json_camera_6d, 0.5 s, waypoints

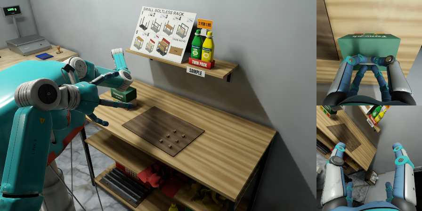R -137 -18 689, 54 1 84, 81 26 -52, 126, tips 0 -73 123, 72 0 123, 0 72 123, -72 0 123. L -242 -145 1649, 7 84 54, -99 11 -5, 17, tips 0 15 122, 15 0 122, 0 -15 122, -15 0 121. Base. Camera 905, -1 -85 -52
{"right": {"position": [-0.137, -0.018, 0.689], "rotation": [0.225, -0.965, -0.132, 0.811, 0.261, -0.524], "gripper": 0.126, "thumb": [0.000, -0.073, 0.123], "index": [0.072, 0.000, 0.123], "middle": [0.000, 0.072, 0.123], "ring": [-0.072, 0.000, 0.123]}, "left": {"position": [-0.242, -0.145, 1.649], "rotation": [0.104, 0.528, -0.843, -0.992, 0.110, -0.053], "gripper": 0.017, "thumb": [0.000, 0.015, 0.122], "index": [0.015, 0.000, 0.122], "middle": [0.000, -0.015, 0.122], "ring": [-0.015, 0.000, 0.121]}, "base": [0.000, 0.000, 0.000]}

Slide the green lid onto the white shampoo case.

{"right": {"position": [-0.136, -0.018, 0.688], "rotation": [0.225, -0.965, -0.133, 0.811, 0.261, -0.524], "gripper": 0.126, "thumb": [0.000, -0.073, 0.123], "index": [0.072, 0.000, 0.123], "middle": [0.000, 0.072, 0.123], "ring": [-0.072, 0.000, 0.123]}, "left": {"position": [-0.254, -0.182, 1.586], "rotation": [0.128, 0.750, -0.649, -0.981, 0.190, 0.027], "gripper": 0.070, "thumb": [0.000, 0.042, 0.123], "index": [0.042, 0.000, 0.123], "middle": [0.000, -0.042, 0.123], "ring": [-0.042, 0.000, 0.122]}, "base": [0.000, 0.000, 0.000]}
